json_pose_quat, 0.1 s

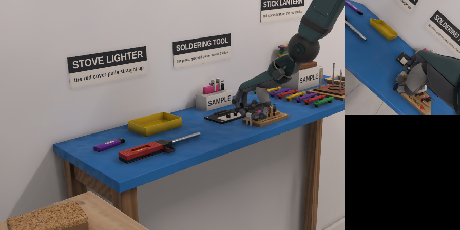R 452 261 19, 2 15 -99, 92 38 7, 13, tips 18 27 106, 17 66 108, 6 43 74. Base. Camera -535 919 391, 88 -39 -29, -41 -91 -4
{"arm": {"position": [0.452, 0.261, 0.019], "rotation": [0.033, -0.555, -0.829, -0.067], "gripper": 0.013, "thumb": [0.018, 0.027, 0.106], "index": [0.017, 0.066, 0.108], "middle": [0.006, 0.043, 0.074]}, "base": [0.000, 0.000, 0.000]}

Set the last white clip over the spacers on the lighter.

{"arm": {"rotation": [0.033, -0.555, -0.828, -0.067], "thumb": [0.018, 0.026, 0.106]}}
